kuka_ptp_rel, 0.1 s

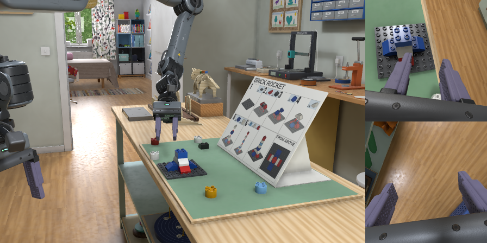R joints 20 -2 8 75 44 -92 116, 531 -311 933, 7 10 -99, 22 -97 -8, 94. L joints 39 71 -114 109 22 -6 -131, 311 261 905, 51 -51 -69, -71 -70 0, 44. Torso joints 612. Base. Camera 1183 -525 1235, -69 68 -23, 70 71 0

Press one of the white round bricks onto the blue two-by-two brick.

R: PTP_REL {A1 -0.01, A2 0.05, A3 -0.07, A4 0.07, A5 0.03, A6 -0.10, A7 0.02}
L: PTP_REL {A1 0.57, A2 0.21, A3 -2.15, A4 -0.78, A5 -0.69, A6 2.76, A7 -2.90}
